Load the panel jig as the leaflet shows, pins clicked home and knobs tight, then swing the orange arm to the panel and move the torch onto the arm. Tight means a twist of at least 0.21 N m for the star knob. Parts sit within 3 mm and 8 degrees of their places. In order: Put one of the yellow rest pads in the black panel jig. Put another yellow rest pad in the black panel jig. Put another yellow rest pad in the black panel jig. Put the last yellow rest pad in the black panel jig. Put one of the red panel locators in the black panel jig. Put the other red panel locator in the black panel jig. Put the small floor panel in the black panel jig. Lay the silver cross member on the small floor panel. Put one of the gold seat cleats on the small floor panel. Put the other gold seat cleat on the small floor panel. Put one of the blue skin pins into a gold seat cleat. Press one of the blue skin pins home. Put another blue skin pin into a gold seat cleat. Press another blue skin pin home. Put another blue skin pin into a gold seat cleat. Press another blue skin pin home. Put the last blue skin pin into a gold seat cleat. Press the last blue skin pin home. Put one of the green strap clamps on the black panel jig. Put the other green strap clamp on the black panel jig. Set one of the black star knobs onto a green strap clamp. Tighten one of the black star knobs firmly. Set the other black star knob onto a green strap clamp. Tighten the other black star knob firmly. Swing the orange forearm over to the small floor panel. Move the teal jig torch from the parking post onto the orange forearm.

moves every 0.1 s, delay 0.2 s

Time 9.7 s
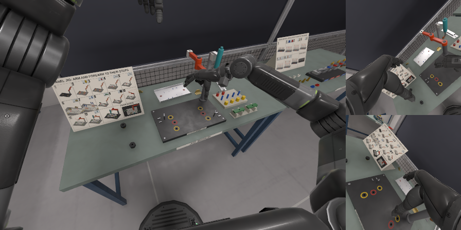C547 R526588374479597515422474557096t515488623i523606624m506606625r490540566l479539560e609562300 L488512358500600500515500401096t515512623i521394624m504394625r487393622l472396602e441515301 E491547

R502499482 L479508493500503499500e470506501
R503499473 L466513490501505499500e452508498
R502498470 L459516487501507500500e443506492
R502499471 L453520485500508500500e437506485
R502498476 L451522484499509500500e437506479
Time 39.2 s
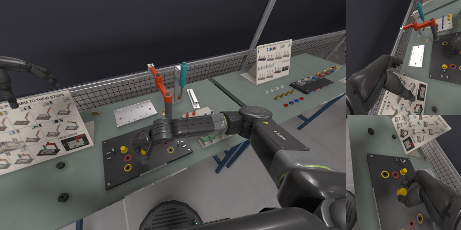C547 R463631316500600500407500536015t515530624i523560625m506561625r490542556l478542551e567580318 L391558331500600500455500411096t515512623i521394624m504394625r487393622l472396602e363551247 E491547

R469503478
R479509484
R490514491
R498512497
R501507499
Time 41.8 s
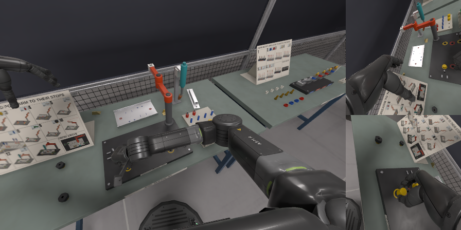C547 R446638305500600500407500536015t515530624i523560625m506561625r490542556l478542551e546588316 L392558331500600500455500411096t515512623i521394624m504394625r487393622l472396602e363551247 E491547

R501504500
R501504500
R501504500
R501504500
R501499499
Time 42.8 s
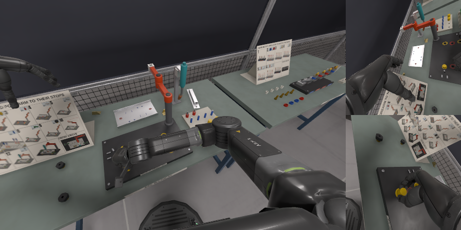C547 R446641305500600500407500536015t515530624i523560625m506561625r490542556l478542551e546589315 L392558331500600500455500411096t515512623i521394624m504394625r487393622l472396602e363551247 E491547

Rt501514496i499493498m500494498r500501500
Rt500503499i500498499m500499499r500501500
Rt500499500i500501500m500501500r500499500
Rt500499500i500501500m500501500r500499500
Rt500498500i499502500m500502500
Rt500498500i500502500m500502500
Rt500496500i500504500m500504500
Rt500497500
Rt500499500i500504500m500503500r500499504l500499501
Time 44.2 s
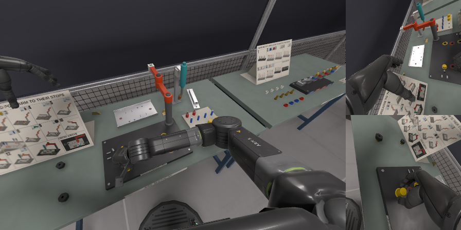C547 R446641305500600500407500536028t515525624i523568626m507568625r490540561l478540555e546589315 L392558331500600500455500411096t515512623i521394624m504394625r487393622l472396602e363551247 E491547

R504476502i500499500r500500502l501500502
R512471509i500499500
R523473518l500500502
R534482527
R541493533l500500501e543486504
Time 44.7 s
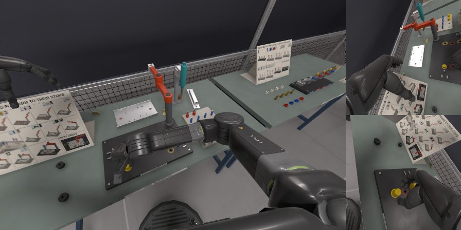C547 R448633307500600500407500536033t515523624i523570626m507571625r490540566l479540558e548585318 L392558331500600500455500411096t515512623i521394624m504394625r487393622l472396602e363551247 E491547

R544498536e546486501
R544498536e544486498
R544498535e541486496
R544498534
R546498533
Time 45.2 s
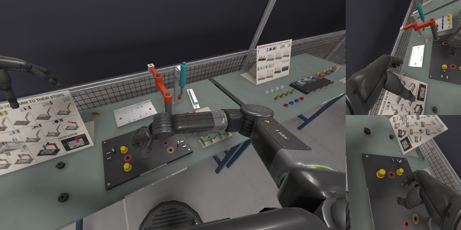C547 R467629323500600500407500536033t515523624i523570626m507571625r490540566l478540559e569578319 L392558331500600500455500411096t515512623i521394624m504394625r487393622l472396602e363551247 E491547

R548497530
R550497528
R550496525
R551496523
R552496521e532487482
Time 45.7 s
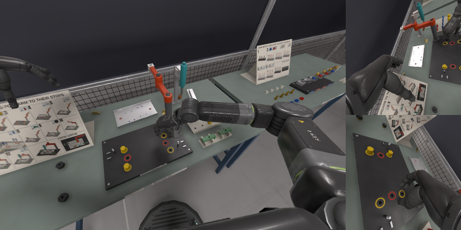C547 R491628339500600500407500536033t515523624i523570626m507571625r490540566l478540559e590572313 L391558331500600500455500411096t515512623i521394624m504394625r487393622l472396602e362551247 E491547

R553496521
R552496522
R553497524
R552497525
R549497525
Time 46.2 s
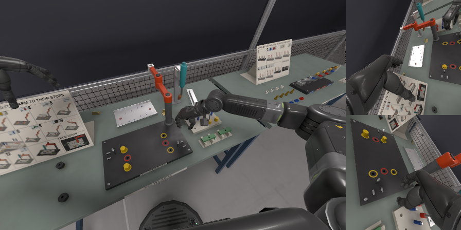C547 R516626351500600500407500536033t515523624i523570626m507571625r490540566l478540559e605566304 L391558331500600500455500411096t515512623i521394624m504394625r487393622l472396602e362551247 E491547

R549497527
R547498526e506496495
R544498524
R538500521
R529504516
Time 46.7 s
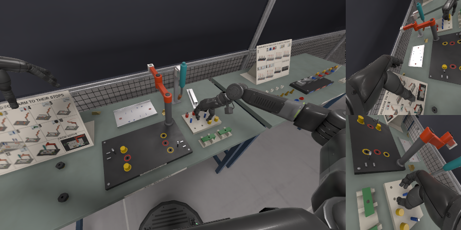C547 R541625364500600500407500536033t515523624i523570626m507571625r490540566l478540559e612565298 L391558331500600500455500411096t515512623i521394624m504394625r487393622l472396602e362551247 E491547

R517510509
R508512504
R502508500
hold
hold
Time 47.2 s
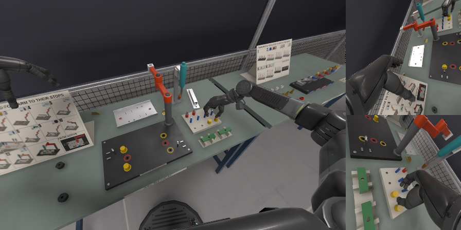C547 R554628371500600500407500536033t515523624i523570626m507571625r490540566l478540559e611566298 L391558331500600500455500411096t515512623i521394624m504394625r487393622l472396602e362551247 E491547

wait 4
R500499499
R499499499
hold
hold
hold
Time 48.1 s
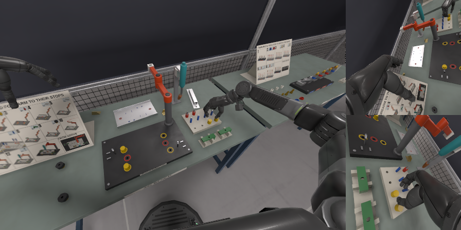C547 R554629371500600500407500536033t515523624i523570626m507571625r490540566l478540559e611567298 L391558331500600500455500411096t515512623i521394624m504394625r487393622l472396602e362551247 E491547

R500507499
R500516499
R500523499
R500522499
R500518499
R500512499
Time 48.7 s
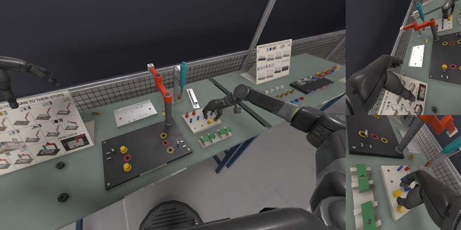C547 R554635371500600500407500536033t515523624i523570626m507571625r490540566l478540559e610569298 L391558331500600500455500411096t515512623i521394624m504394625r487393622l472396602e362551247 E491547

R500506499
R501501499
R501499499
Rt500503500i500496500m500497500
Rt500505500i500494500m500495500
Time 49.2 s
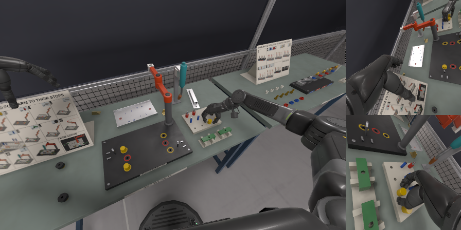C547 R554641371500600500407500536033t515523624i523570626m507571625r490540566l478540559e609572298 L391558331500600500455500411096t515512623i521394624m504394625r487393622l472396602e362551247 E491547

Ri500494500m500495500
Rt500504500i500494500m500495500
Rt500504500i500494500m500495500
Rt500504500i500494500m500495500
Rt500499500i500499499m500494500
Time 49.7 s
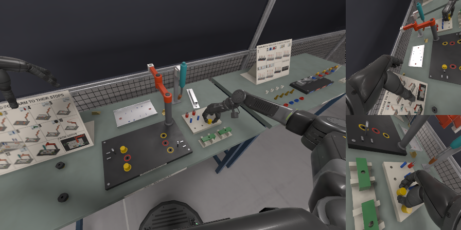C547 R554641371500600500407500536020t515528624i524563626m507564625r490540566l478540559e609572298 L391558331500600500455500411096t515512623i521394624m504394625r487393622l472396602e362551247 E491547

Rt501504499i500496499m500498499
Rt501513497i499493498m499496498r500501498l501500499
Rt502517496i499491498m499495497r500500497l501500497
Ri498492497
Ri498491497m500493497r500500497l501500497
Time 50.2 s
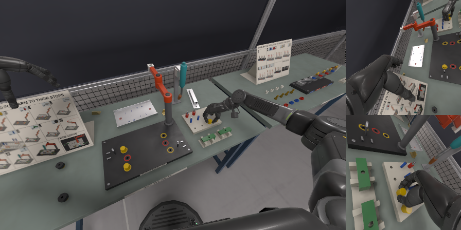C547 R554641371500600500407500536016t515529624i524560626m506561625r490540565l479540559e609572298 L391558331500600500455500411096t515512623i521394624m504394625r487393622l472396602e362551247 E491547

Rr500500497
Ri498490497l500500498
Rr500500497l500500498
hold
R500498499t502515495r500501497l500501498
R500495499
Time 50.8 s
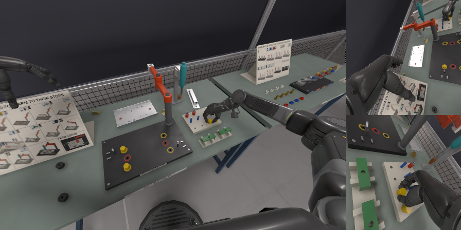C547 R554641371500600500407500536016t515530625i524560626m506561625r490540560l479540554e609572298 L391558331500600500455500411096t515512623i521394624m504394625r487393622l472396602e362551247 E491547

R500488499
R499478499r500501499l500501498e505487499
R490475495501502500500
R476479488500506500500t502516495r500501499
R462488481500509500500t502518495i498489497m500492497r499501499
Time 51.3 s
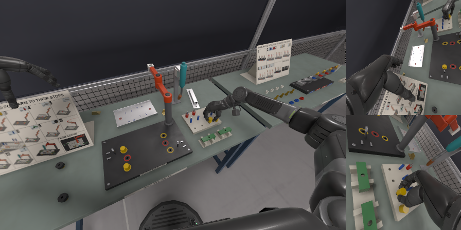C547 R553635371500600500407500536016t515530624i524560626m506561625r490541557l478541551e610570298 L391558331500600500455500411096t515512623i521394624m504394625r487393622l472396602e362551247 E491547

R453495477500511500500t502520494i498488496r499501499
R449499474500512500500t502521493m499491496r500501499
R448499471500512501500
R451497469500512501500t503521493
R452495466500512501500
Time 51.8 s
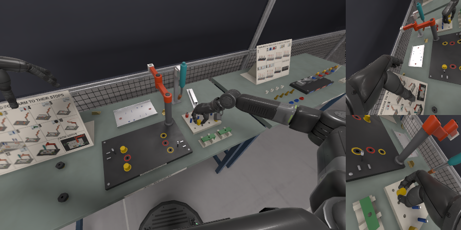C547 R532632361501600500414500551015t514530624i525559626m506561625r490542556l478542551e610567299 L391558331500600500455500411096t515512623i521394624m504394625r487393622l472396602e362551247 E491547

R452494467500512500500e480508515
R450494471500513500500e472512519
R449495481500513500500e463515523
R447497494500512501500e454516525
R451500505500510500500
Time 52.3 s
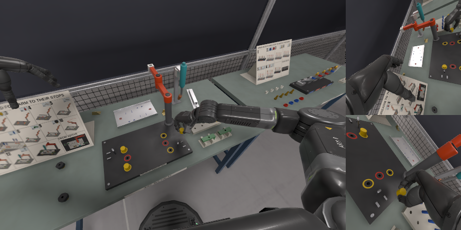C547 R507630346500600500427500568015t514530624i525559626m505561625r490543556l478542551e601570306 L391558331500600500455500411096t515512623i521394624m504394625r487393622l472396602e362551247 E491547

R459504509500508500500
R472510507500505500500
R487515504
R497514501
Ri497488495
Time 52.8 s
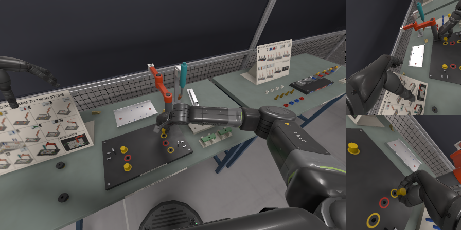C547 R486633348501600500437501578015t514530624i525559626m505561625r490543556l478542551e581577315 L391558331500600500455500411096t515512623i521394624m504394625r487393622l472396602e363551247 E491547

hold
hold
hold
hold
hold
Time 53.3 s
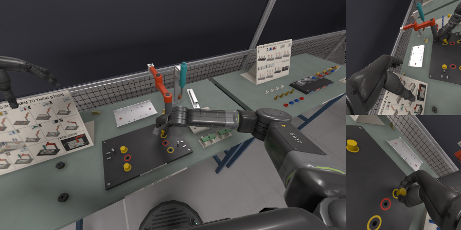C547 R486636349500600500437500578015t514530624i524559626m505561625r490543556l478542551e579580315 L391558331500600500455500411096t515512623i521394624m504394625r487393622l472396602e362551247 E491547

hold
hold
R502499499
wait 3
R501499500501501501500
R501500500502501503500
R501501499502500503500
R501503499
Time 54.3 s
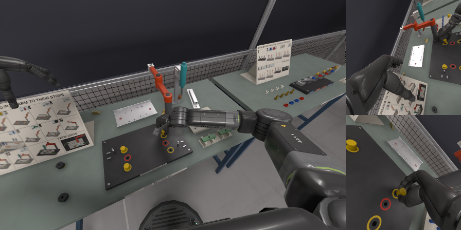C547 R486636349499600501438499578015t514530624i524559626m505561625r490543556l478542551e579580315 L391558331500600500455500411096t515512623i521394624m504394625r487393622l472396602e363551247 E491547

R501504499501500501500
R501505500
R501505499
R502505500
R501504500
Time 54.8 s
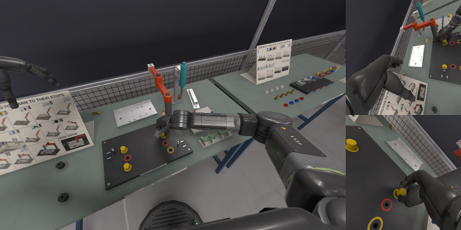C547 R486638349497600502438496578015t514530624i524559626m505561625r490543556l478542551e580582314 L391558331500600500455500411096t515512623i521394624m504394625r487393622l472396602e362551247 E491547

R501504500
R501505499
R502505500
R502504500
R502499500
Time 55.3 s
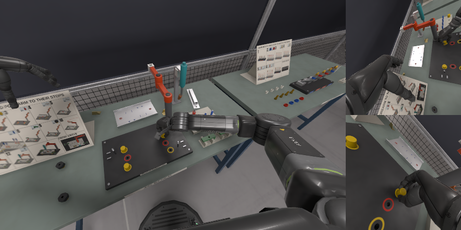C547 R485641349497600503437496578015t514530624i524559626m505561625r490543556l478542551e580583313 L391558331500600500455500411096t515512623i521394624m504394625r487393622l472396602e363551247 E491547

hold
R501499500
hold
hold
hold
Rt501511497i498493498m501495498
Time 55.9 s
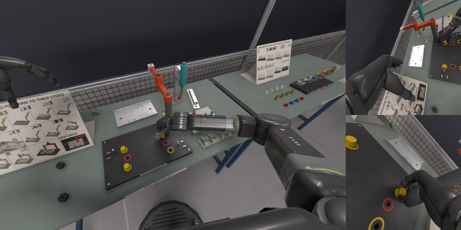C547 R485640349497600502438496578015t514530624i524559626m505561625r490543556l478542551e580583313 L391558331500600500455500411096t515512623i521394624m504394625r487393622l472396602e363551247 E491547

Rt499500500i500499500m500499500
Rt500499500i500501500m500501500
Rt500499500i500502500m499502500
Rt500499500i500502500m500502500
Rt500498500i500503500m500503500
Rt500496500i500504500m500504500
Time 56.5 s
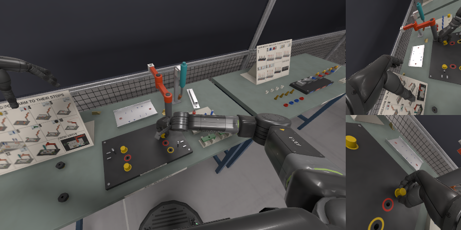C547 R486640349497600503438496578019t514528625i524561626m505562625r490543556l478542551e580583313 L391558331500600500455500411096t515512623i521394624m504394625r487393622l472396602e363551247 E491547

hold
R501499499t501500500i500504500m500502500r500500503l500499503
Rm501501500r500499503
R501498499t501498500i499505500m501504500r500498507l501498506
R501496499r500499503l500499503
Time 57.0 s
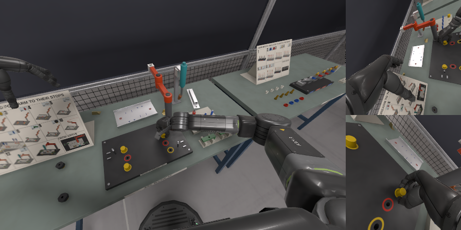C547 R486641349497600503438496578027t515525625i524567626m505567625r490542557l478541552e580583313 L391558331500600500455500411096t515512623i521394624m504394625r487393622l472396602e362551247 E491547

R502490500t500498500r500500502
R502481499i500501499r500500502l500500502
R510476499500498500500i500500499
R524477498500496500500
R540484498500494500500r500500502l501500502
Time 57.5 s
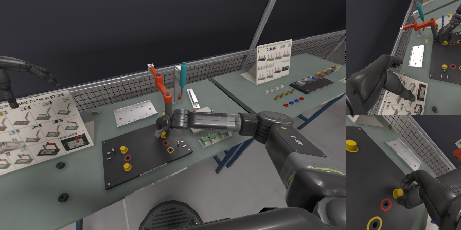C547 R486636349497600503437496578033t515523624i523571625m506571625r490541563l478539557e581582313 L391558331500600500455500411096t515512623i521394624m504394625r487393622l472396602e363551247 E491547

R552494499499493499500
R557500504499491499500r500500502e544480479
R557500511499490499500r500499501e541475479
R555497517499489500500
R554495521499489500500
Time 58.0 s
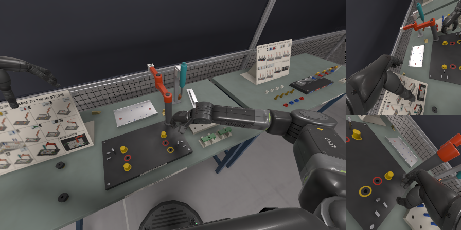C547 R508631350498600502428497569033t515523625i523571625m506571625r490541565l479539559e599574307 L391558331500600500455500411096t515512623i521394624m504394625r487393622l472396602e362551247 E491547

R553494523500489499500
R553494524500489499500
R552494525500489499500
R552494525500490499500
R550494524500490499500
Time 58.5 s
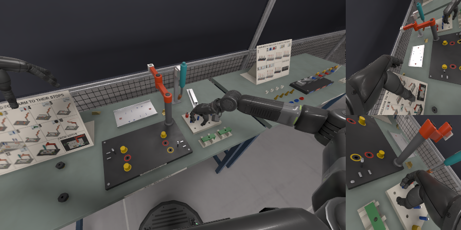C547 R535629361499600501416498555033t515523625i523571625m506571625r490540566l479539559e612564298 L391558331500600500455500411096t515512623i521394624m504394625r487393622l472396602e362551247 E491547

R549493524500490499500
R544494522500491500500
R537496519500492500500
R527501514500494499500
R515507508
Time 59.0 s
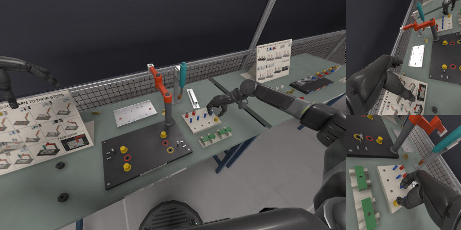C547 R560626373499600500409499540033t515523625i523571625m506571625r490540566l479539559e613565296 L391558331500600500455500411096t515512623i521394624m504394625r487393622l472396602e362551247 E491547

R507509503
R502506500e499499501
hold
hold
hold
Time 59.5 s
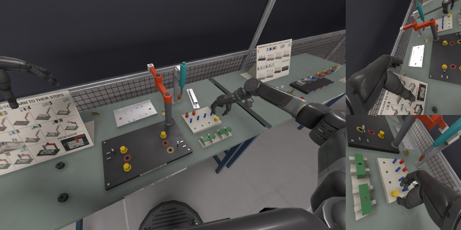C547 R566629376500600500407500537033t515523625i523571625m506571625r490540566l479539559e611566298 L391558331500600500455500411096t515512623i521394624m504394625r487393622l472396602e362551247 E491547

hold
hold
hold
R499498499
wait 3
R499508499
R498517499
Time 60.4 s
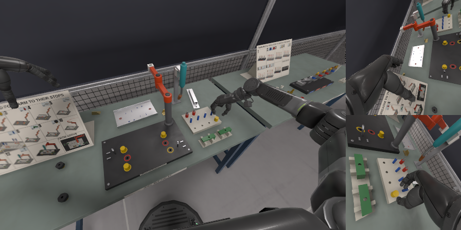C547 R565629377500600500407500537033t515523625i523571625m506571625r490540566l479539559e611566298 L391558331500600500455500411096t515512623i521394624m504394625r487393622l472396602e362551247 E491547

R499523499
R500522499
R500518499
R500512498500499500500
R501506499
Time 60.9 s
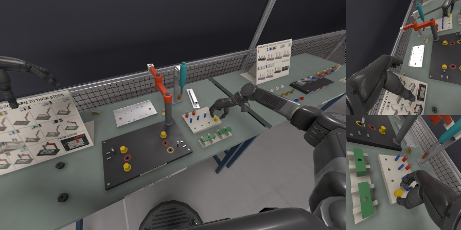C547 R565637377500600500407500537033t515523625i523571625m506571625r490540566l479539559e609570299 L391558331500600500455500411096t515512623i521394624m504394625r487393622l472396602e362551247 E491547

hold
hold
Rt500503500i500498500m500497500
Rt500505500i500496500m500495500
Rt500505500m500495500
Rt500505500i500496500m500495500
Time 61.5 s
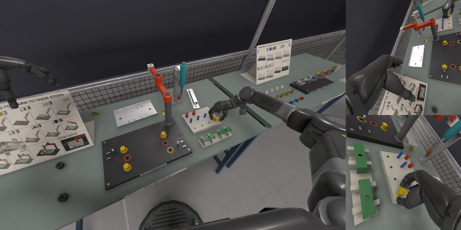C547 R565641377500600500407500536032t515524625i523570625m506570625r490540566l479539559e608571300 L391558331500600500455500411096t515512623i521394624m504394625r487393622l472396602e362551247 E491547

Rt500505500i500496500m500495500
Rt500505500i500496500m500495500
Rt500499500i500496501m500494500
Ri500496500m500500499
Ri500495500m500500499
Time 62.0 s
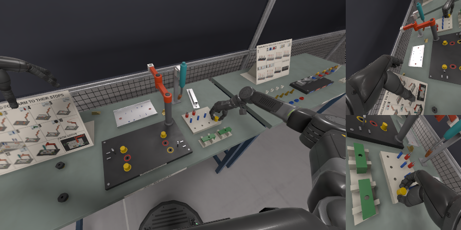C547 R565641377500600500407500536019t515529625i524564625m506563626r490540566l479539559e608571300 L391558331500600500455500411096t515512623i521394624m504394625r487393622l472396602e362551247 E491547

Ri500494499
Rt500510498i499496499m500495499
Rt501517496i499495498m500492498r500500497l500500497
Rt502521494i498493497m500490497
Rt502516495i499493497m500493497r500500497
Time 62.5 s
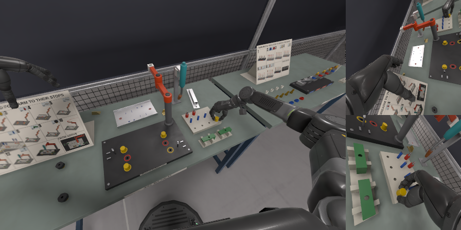C547 R565641377500600500407500536018t515527625i524560626m506561625r490540566l479539559e608571300 L391558331500600500455500411096t515512623i521394624m504394625r487393622l472396602e362551247 E491547

Rr500500497l501501498
Rl501501498
Rr500500497l500501498
hold
R500497499r500500497l500500498
R500495499
